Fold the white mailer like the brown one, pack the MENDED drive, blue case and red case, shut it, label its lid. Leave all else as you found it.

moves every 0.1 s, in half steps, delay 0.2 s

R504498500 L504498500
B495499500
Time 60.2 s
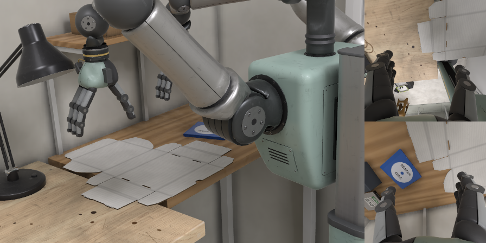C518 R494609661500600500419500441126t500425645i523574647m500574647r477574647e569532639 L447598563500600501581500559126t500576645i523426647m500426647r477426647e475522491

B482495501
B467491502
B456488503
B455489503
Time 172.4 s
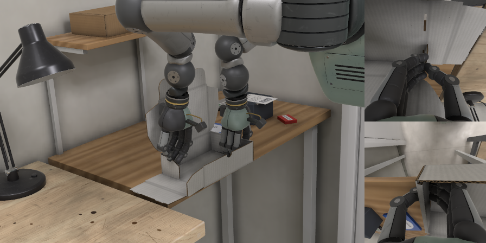C518 R533646620506598517433517428003t500492645i523514645m500513644r477513644e586537633 L485635593485598514432500427000t500505644i523497646m500494646r477498644e479529520

R502514504494500506500 L496488496t500498499i500499500m500501499r500498501
R504512504487500515500 L498466498t500506500i500492501m500495500r500491502
R504510504483498517500 L513454511503500490500t500514501i500485501m500489500r500485502
R504508504485498519500 L527456523507502482500t500516501i500484501m500488500r500484501
R504506504485498519500 L536466530511504473500m500490500
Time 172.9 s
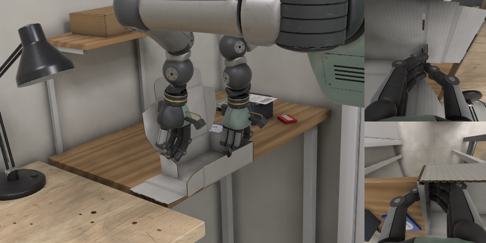C518 R533646620500599513432510427003t500492644i523514645m500513644r477513644e591537635 L485632592486598513432500427000t500506644i523496646m500492647r477496645e478528520

R504506502485498519500e557504515 L544476536514504469500
R504504502483498519500t500525484i500487495r500487495 L548484542516504469500
R504502502485498519500 L551490550516504469500
R502502500491500512500m500487495r500486495 L559504561515504475500e517530521
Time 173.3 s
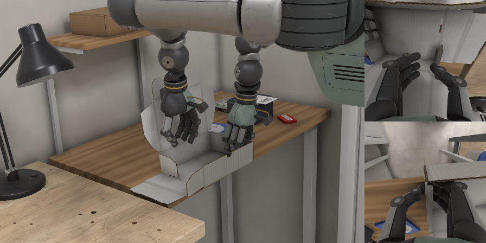C518 R534646620487599502433492426003t500494644i523515645m500514645r477514645e604538640 L492625599503598521432517429021t500520645i523481647m500481646r477481646e476527516

R502500500496500504500 L566512573515502483500e530534541
R500500498 L570518577515502485500e538540546
Rt500523486m500486495r500484494 L564520573515500487500e540540544
L551524558512500491500e540534538
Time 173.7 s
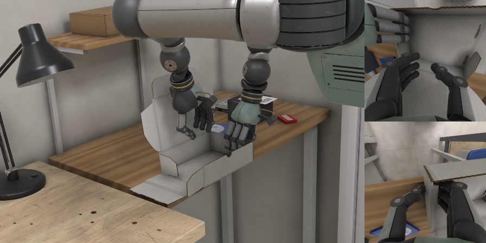C518 R534646621478597494435481426003t500494643i523515645m500515646r477515646e613539641 L505625613521593532435537434024t500521645i523480647m500480647r477480646e478533520

L536528536
L519520517
L508508506502500500500
hold
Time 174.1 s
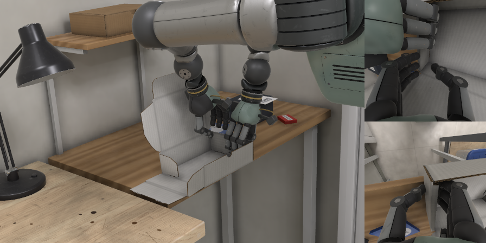C518 R534646621478597494435481426003t500494643i523515645m500515646r477515646e613539641 L516630626527589538438546437024t500521645i523480647m500480647r477480646e487540528

hold
hold
L502512500
L502526502
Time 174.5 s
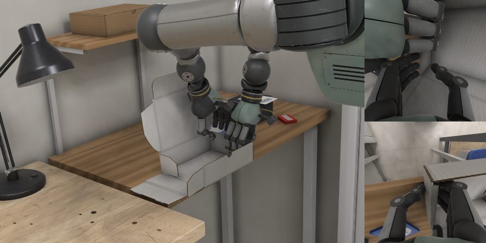C518 R534646621479597494435481426003t500494643i523515645m500515646r477515646e613539641 L517631628527588539438547437024t500521645i523480647m500480647r477480646e488541529

L502528498
L500522496
L498526492
L498532492
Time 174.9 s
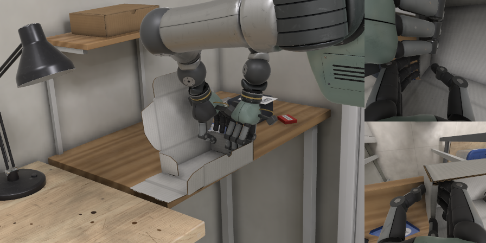C518 R534646621478597494435481426003t500494643i523515645m500515646r477515646e613539641 L517635628528588539438547437024t500521645i523479646m500480646r477480646e489543530

Li500503501m500502500
Rt500523487m500485494r500484493 L500528494i500504501
Li500505501m500503500
Li500506501m500504500
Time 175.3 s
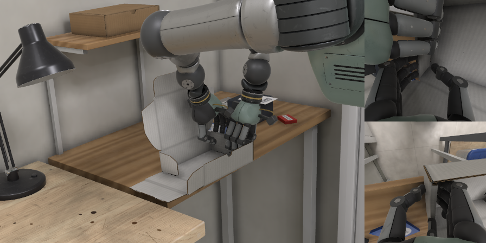C518 R534646621478597494435481426003t500494643i523515645m500515646r477515646e612539641 L517635628529587540438549438026t500521645i523476646m500478646r477479646e489545530

Li500507501
Lm500505501r500502501
Rt500517491i500490496m500489496r500488495 Li500508501
Rt500506498i500496499m500496499r500496499 Li500509501
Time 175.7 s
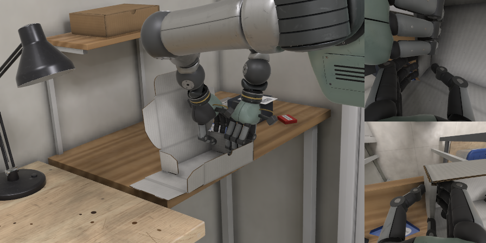C518 R534646621478597494435481426003t500494644i523515645m500515646r477514646e612539641 L517635629529587540438549439026t500521645i523477646m500478646r477479646e489545530

R500500498t500499500i500501500m500501500r500501500 Lm500506500
Li500509500
R500500498i500501500m500501500r500501500 Li500510500
Rt500500499i500501500m500501500
Rt500498500i500503500m500503500r500503500 Lr500501500
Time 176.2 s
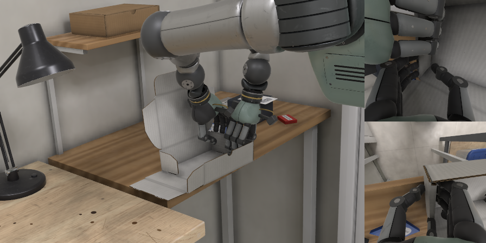C518 R534646621478597494435481426007t500492644i523517646m500516646r477516646e612539641 L517635629529587541439550439025t500521645i523477647m500479647r477480647e489545530

Rt500491500i500507500m500507500r500507500 L498530490i500510499
Rt500486500i500507500r500507500 Li500511499m500505499
Rt500488500i500504500m500504500r500504500
Rt500493500m500501500r500500501 Li500511499m500505499
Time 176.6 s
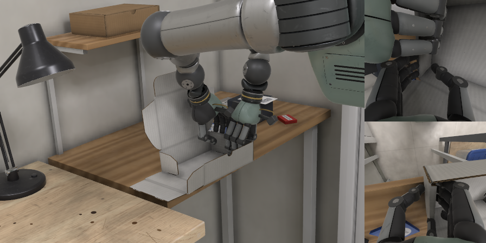C518 R534646621478597494435481426012t500489644i523519646m500519646r477519646e612539641 L517635629529587540439550439024t500521645i523478647m500479647r477480647e489545530

Ri500499500m500499500r500498500
Ri500498500m500498500r500497500 Li500511498
Rt500500501i500497501m500497501
Ri500497501r500498500 Li500511498r500499499
